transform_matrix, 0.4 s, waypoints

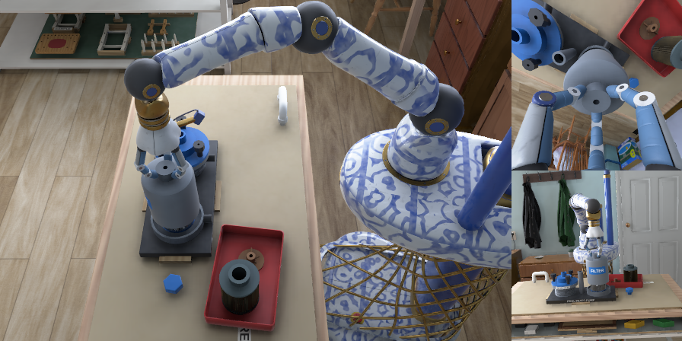R 607 222 1053, 0 0 -100, -20 98 0, 34, tips 0 -25 146, 20 12 146, -22 13 146. Base. Camera 268 817 1874, 14 -60 -78, -97 -23 0
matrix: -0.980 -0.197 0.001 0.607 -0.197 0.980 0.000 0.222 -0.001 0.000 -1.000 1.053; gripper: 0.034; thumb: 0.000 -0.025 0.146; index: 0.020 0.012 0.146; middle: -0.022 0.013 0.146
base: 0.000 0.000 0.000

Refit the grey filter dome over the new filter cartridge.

matrix: -0.980 -0.197 0.006 0.608 -0.197 0.980 0.005 0.220 -0.007 0.003 -1.000 1.051; gripper: 0.019; thumb: 0.000 -0.003 0.135; index: -0.008 -0.002 0.129; middle: 0.007 -0.005 0.128
